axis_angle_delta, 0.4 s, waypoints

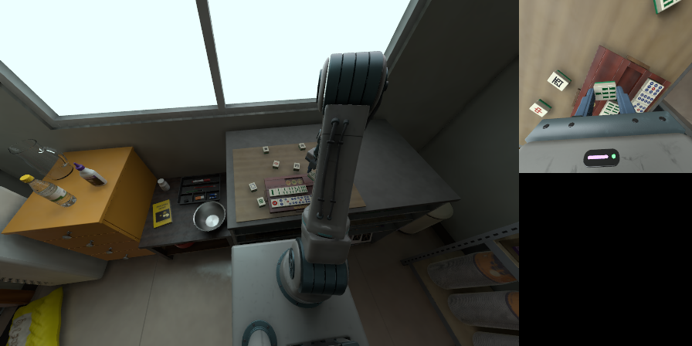R 462 -166 82, 0 1 -100, -85 -53 -1, 39. Base. Camera -2 143 734, 61 -7 -79, -11 -99 0

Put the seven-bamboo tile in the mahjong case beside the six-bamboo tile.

position: -4.3 1.7 -1.2; rotation: 0.01 0.01 -1.00 29.0; gripper: 2.9
base: 0.0 0.0 0.0
